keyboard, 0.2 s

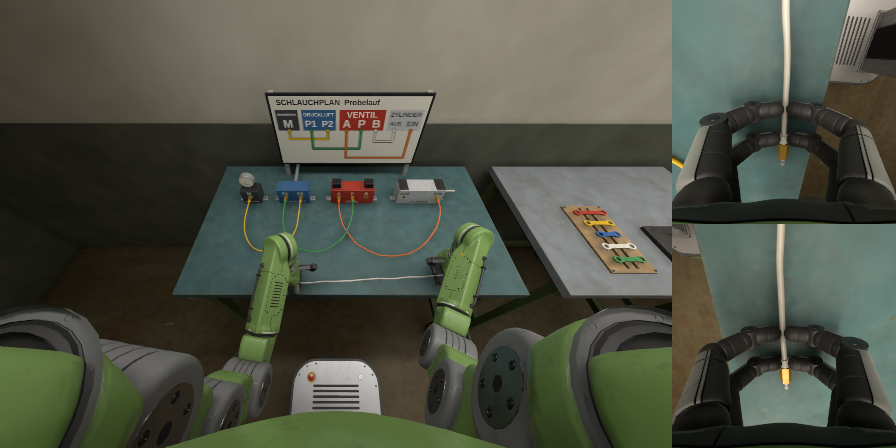R 378 777 327, 0 100 -1, -6 1 100, 2, tips 19 -10 131, 18 8 131, -18 12 130, -18 -10 130. L -150 777 298, 0 100 0, 5 0 -100, 2, tips 19 9 132, 18 -8 131, -18 -11 130, -18 11 130. Base. Head 0 54. Camera 776, 0 81 59, 100 0 0

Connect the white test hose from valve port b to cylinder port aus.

R> a1 r12 w1 x2 thumb 0 1 0 middle 0 -1 0 ring 0 1 -1 L> d1 r12 x2 thumb 0 -6 -2 index 0 7 -5 middle 0 7 -4 ring 0 -6 -4
